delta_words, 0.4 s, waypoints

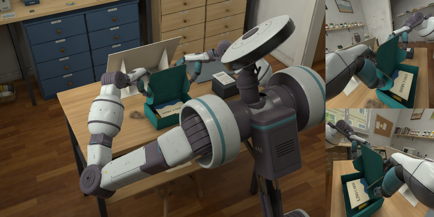R 78 1064 1589, -44 86 -25, -87 -35 34, 53, tips 21 21 153, 30 94 155, 6 95 154. L -88 1064 1507, 46 86 21, -25 35 -90, 53, tips 21 -21 153, 30 -94 154, 6 -95 154. Base. Camera 2101, -2 62 78, 100 2 0

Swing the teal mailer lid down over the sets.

R right 13 down 29 near 27 tipaway 8 ccw 7 tipleft 12 close 1t503502500i500499500m500499500 L right 14 down 28 near 26 tipaway 15 cw 6 close 3t502499500i500499500m500501500 B500500500
